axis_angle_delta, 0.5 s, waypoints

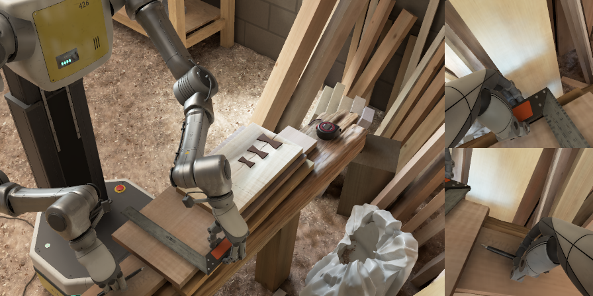R 568 -324 790, 4 19 -98, 95 -31 -2, 0, tips 18 44 123, 20 61 123, 7 49 68, -11 47 60. L 718 -105 814, -22 -14 -96, -97 1 22, 36, tips 14 -24 134, 26 -76 135, 7 -77 135, -11 -46 60. Base. Camera 1196 -716 1893, -45 58 -68, 79 62 1

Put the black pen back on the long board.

right position: -0.2 0.0 -1.0; rotation: -0.27 0.03 -0.96 0.2; gripper: 0.0; thumb: 0.1 1.0 -0.4; index: 0.1 -0.9 -0.4; middle: 0.0 0.0 0.1; ring: 0.0 0.0 0.0
left position: -0.3 0.1 -0.7; rotation: -0.50 -0.82 0.27 0.4; gripper: 2.1; thumb: 0.2 -2.7 -0.7; index: -0.2 1.5 -0.4; middle: -0.1 1.5 -0.5; ring: 0.0 0.1 0.1
base: 0.0 0.0 0.0
